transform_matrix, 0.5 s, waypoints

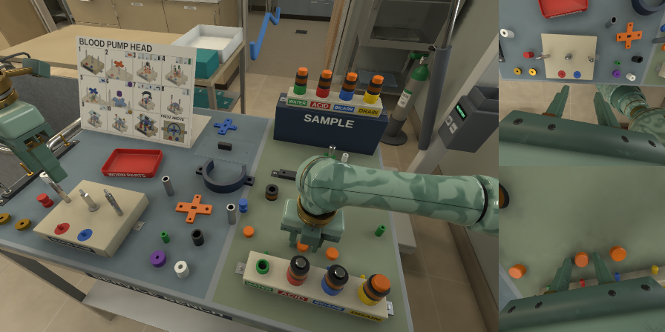R 416 -90 868, 0 0 -100, -17 -99 -1, 38. L 399 366 1082, 0 0 -100, -35 -94 0, 47. Base. Head 5 45. Camera 151 7 1366, 70 6 -71, 9 -100 0
right matrix: 0.985 -0.171 0.003 0.416 -0.172 -0.985 0.005 -0.090 0.002 -0.005 -1.000 0.868; gripper: 0.038
left matrix: 0.938 -0.345 -0.004 0.399 -0.345 -0.938 -0.003 0.366 -0.002 0.004 -1.000 1.082; gripper: 0.047
base: 0.000 0.000 0.000
head: 0.086 0.785

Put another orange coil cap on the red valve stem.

right matrix: 0.987 -0.162 0.005 0.416 -0.162 -0.987 0.005 -0.090 0.004 -0.006 -1.000 0.865; gripper: 0.013
left matrix: 0.938 -0.345 -0.003 0.399 -0.345 -0.938 -0.003 0.366 -0.002 0.004 -1.000 1.082
